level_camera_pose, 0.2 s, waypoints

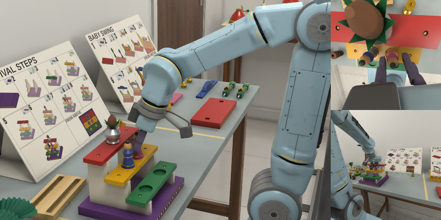R -64 479 971, -34 94 4, 12 0 99, 33. Camera 617, 0 37 93, 100 0 0
R484620493466594504512500599033

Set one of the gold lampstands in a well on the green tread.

R486614492465594504512501599033
